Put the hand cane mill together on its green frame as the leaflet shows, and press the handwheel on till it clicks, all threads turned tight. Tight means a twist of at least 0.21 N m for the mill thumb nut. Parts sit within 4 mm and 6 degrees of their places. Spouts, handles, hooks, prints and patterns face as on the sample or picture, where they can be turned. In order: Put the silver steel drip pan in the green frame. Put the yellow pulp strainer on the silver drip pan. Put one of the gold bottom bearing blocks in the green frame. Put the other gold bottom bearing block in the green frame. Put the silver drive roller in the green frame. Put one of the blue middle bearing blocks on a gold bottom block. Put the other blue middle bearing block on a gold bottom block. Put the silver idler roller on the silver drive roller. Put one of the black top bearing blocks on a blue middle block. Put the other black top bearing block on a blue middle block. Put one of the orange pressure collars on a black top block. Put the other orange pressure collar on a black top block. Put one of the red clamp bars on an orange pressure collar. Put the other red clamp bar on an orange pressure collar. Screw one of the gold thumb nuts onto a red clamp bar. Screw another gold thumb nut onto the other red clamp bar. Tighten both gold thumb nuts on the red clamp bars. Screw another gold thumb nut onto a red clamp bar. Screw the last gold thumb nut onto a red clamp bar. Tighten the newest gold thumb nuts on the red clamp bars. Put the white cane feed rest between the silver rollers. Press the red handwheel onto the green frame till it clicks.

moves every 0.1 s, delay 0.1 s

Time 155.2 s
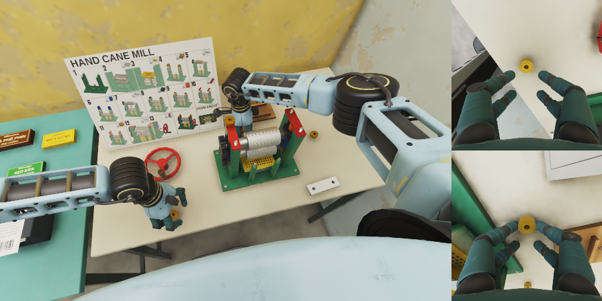C561 R518658358518598499505500600023t519481631i519520632m481519631r481480631e562574312 L465649285520598497518500598035t519525631i519474631m481475631r481525631e387572259

R500499499t500514496i500481493m500484494r500515494 L500499499i500501500
R500493499t500516494i500477490m500480491r500520491 L501492500500499500500t500496499i500507498m500506499r500493499
R501485499m500486494r500514494 L502484502500498500500t500500501i500501500m500500501r500500501
R501471499i500476490 L507470508500493501500t500495499i500509498m500509498r500491498
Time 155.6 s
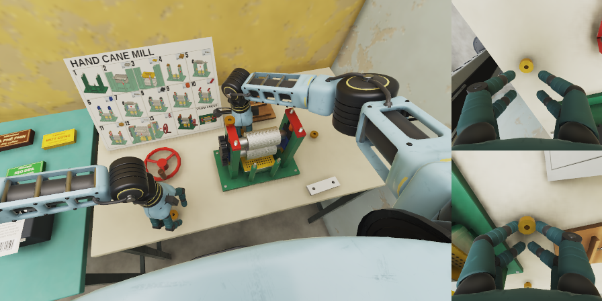C561 R518658358518598499505500600020t519482630i519519631m481506626r481493626e562574312 L465649285520598496518500598032t519525631i519476631m481476631r481524631e386571259

R502456498 L513458515499487502500t500501501i500498501m500499501r500502501e506486516
R504440497500498501500 L522448527499477503500r500502500e515483528
R508429496499495501500 L530444537498469504500m500496501r500504501
R514423493499491500500 L535444544499462504500
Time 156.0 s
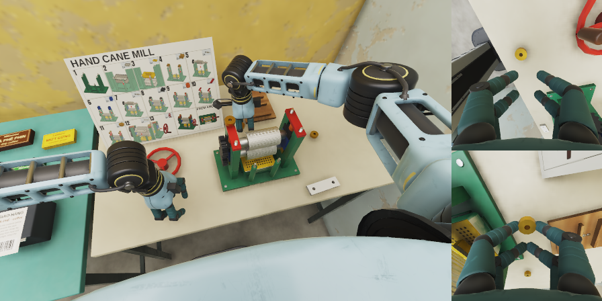C561 R518646358517598500505499600020t519483630i519519631m481506626r481494626e567568314 L468637290519598499505501600029t519523631i519478631m481478631r481522631e388568263

R519422490499488500500 L539444547499459503500
R527424486499483500500 L539445548500458503500
R532427483499479500500 L540445549500457502500
R536435481499475500500 L540445549501457501500
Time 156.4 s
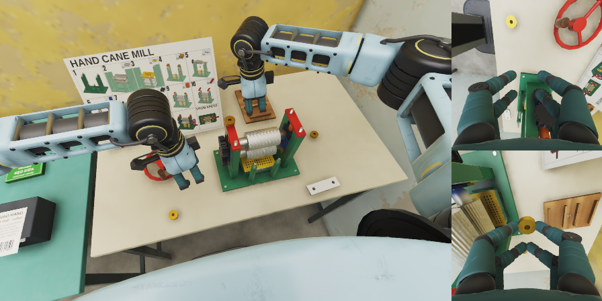C561 R523621355516599502492499600020t519483630i519519631m481506626r481494626e578557312 L480619305514599504461502592032t519524631i519476631m481476631r481524631e400562276

R539443480500474500500 L540446549502457500500
R541449479500472499500e542479475 L539449549503457500500
R542455478500471499500 L537456547503458499500
R538471480499474498500 L533474542503463499500
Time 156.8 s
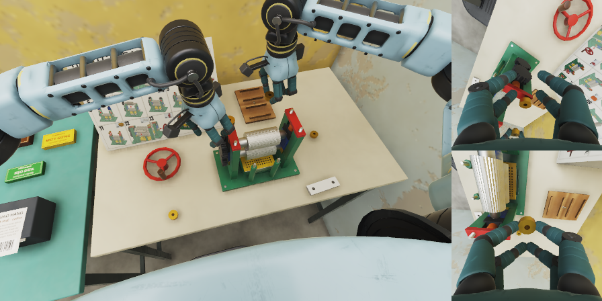C561 R535601349515599507464499593020t519483630i519519631m481506626r481494626e593549306 L493601322509599510422500563032t519524631i519476631m481476631r481524631e417554287

R531489483499478498500 L526495534503470499500
R519505488499486498500 L516510523503480499500
R509512493 L507517513503489499500
R503512497500497499500 L501515505
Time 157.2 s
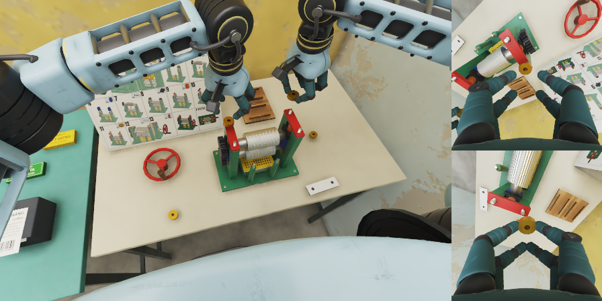C561 R546596344513599511441499581020t519483630i519519631m481506626r481494626e603547298 L502597334505599515405500531032t519524631i519476631m481476631r481524631e432551291

R500508498
hold
R500501498
hold
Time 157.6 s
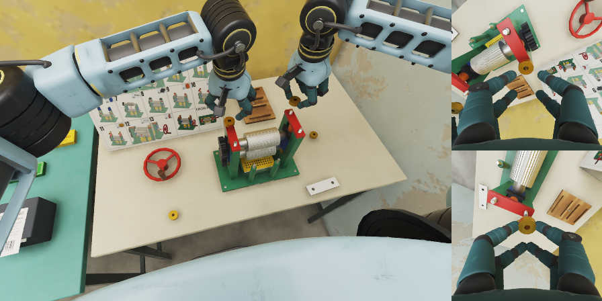C561 R547599343514598511439500579020t519483630i519519631m481506626r481494626e604548296 L503600335505598517404500527032t519524631i519476631m481476631r481524631e433552290

hold
R499500499 L499500499
hold
hold
hold
